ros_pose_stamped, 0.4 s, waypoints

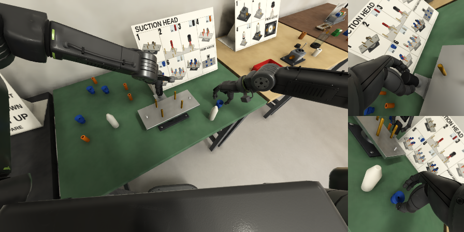R 496 -244 50, 0 0 -100, 73 68 0, 41, tips 13 12 104, 20 66 106, 5 67 105, -8 34 55, -18 33 50. L 541 35 93, -1 0 -100, -99 13 1, 33, tips 13 -16 104, 20 -61 106, 5 -62 105, -8 -34 55, -18 -33 50. Base. Camera 124 -4 506, 54 -4 -84, -7 -100 0
right_pose: {position: {x: 0.4956, y: -0.2444, z: 0.0504}, orientation: {x: 0.401, y: 0.916, z: 0.000, w: 0.001}}
right_gripper: {position: 0.0413}
right_thumb: {thumb_x: 0.0127, thumb_y: 0.0124, thumb_z: 0.1044}
right_index: {index_x: 0.0197, index_y: 0.0660, index_z: 0.1056}
right_middle: {middle_x: 0.0052, middle_y: 0.0665, middle_z: 0.1053}
right_ring: {ring_x: -0.0085, ring_y: 0.0337, ring_z: 0.0555}
right_little: {little_x: -0.0183, little_y: 0.0330, little_z: 0.0501}
left_pose: {position: {x: 0.5411, y: 0.0346, z: 0.0933}, orientation: {x: 0.660, y: -0.751, z: -0.004, w: 0.003}}
left_gripper: {position: 0.0331}
left_thumb: {thumb_x: 0.0129, thumb_y: -0.0161, thumb_z: 0.1042}
left_index: {index_x: 0.0196, index_y: -0.0612, index_z: 0.1056}
left_middle: {middle_x: 0.0053, middle_y: -0.0625, middle_z: 0.1052}
left_ring: {ring_x: -0.0084, ring_y: -0.0336, ring_z: 0.0553}
left_little: {little_x: -0.0181, little_y: -0.0331, little_z: 0.0500}
base: {forward: 0.0000, left: 0.0000, turn_left: 0.000}

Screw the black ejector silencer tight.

right_pose: {position: {x: 0.4955, y: -0.2457, z: 0.0501}, orientation: {x: 0.400, y: 0.916, z: 0.001, w: 0.002}}
right_gripper: {position: 0.0415}
right_thumb: {thumb_x: 0.0128, thumb_y: 0.0122, thumb_z: 0.1044}
right_index: {index_x: 0.0197, index_y: 0.0662, index_z: 0.1056}
right_middle: {middle_x: 0.0052, middle_y: 0.0666, middle_z: 0.1053}
right_ring: {ring_x: -0.0085, ring_y: 0.0334, ring_z: 0.0557}
right_little: {little_x: -0.0178, little_y: 0.0329, little_z: 0.0494}
left_pose: {position: {x: 0.5410, y: 0.0319, z: 0.0945}, orientation: {x: 0.793, y: -0.609, z: -0.002, w: -0.002}}
left_gripper: {position: 0.0240}
left_thumb: {thumb_x: 0.0129, thumb_y: -0.0220, thumb_z: 0.1038}
left_index: {index_x: 0.0196, index_y: -0.0554, index_z: 0.1051}
left_middle: {middle_x: 0.0053, middle_y: -0.0580, middle_z: 0.1052}
left_ring: {ring_x: -0.0088, ring_y: -0.0340, ring_z: 0.0549}
left_little: {little_x: -0.0179, little_y: -0.0331, little_z: 0.0502}
base: {forward: 0.0002, left: 0.0000, turn_left: 0.000}
